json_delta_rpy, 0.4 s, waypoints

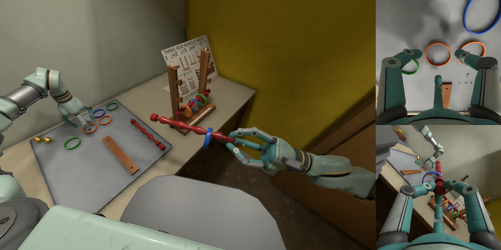R 344 -60 237, 15 99 4, 95 -15 26, 19, tips 0 -15 146, 16 10 146, -16 10 145. L 441 616 54, 0 0 -100, 100 -3 0, 75, tips 0 45 147, 39 -23 146, -39 -23 147. Base. Head 12 48. Camera 101 18 553, 65 14 -75, 21 -98 0

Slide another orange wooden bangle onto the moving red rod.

{"right": {"position": {"x": 0.0, "y": 0.0, "z": 0.2}, "rotation": {"roll": 0.1, "pitch": 0.0, "yaw": 0.0}, "grip": 0.03, "thumb": {"thumb_x": 0.0, "thumb_y": 18.3, "thumb_z": -9.3}, "index": {"index_x": -32.9, "index_y": -14.8, "index_z": -25.8}, "middle": {"middle_x": 31.0, "middle_y": -14.0, "middle_z": -21.0}}, "left": {"position": {"x": 0.5, "y": 0.3, "z": -25.5}, "rotation": {"roll": 0.5, "pitch": -0.3, "yaw": 0.0}, "thumb": {"thumb_x": 0.0, "thumb_y": -0.4, "thumb_z": 0.0}, "index": {"index_x": -0.5, "index_y": 0.1, "index_z": 0.0}, "middle": {"middle_x": -0.8, "middle_y": 0.4, "middle_z": -0.3}}, "base": {"forward": 0.2, "left": 0.0, "turn_left": 0.0}, "head": {"pan": -0.1, "tilt": 0.0}}
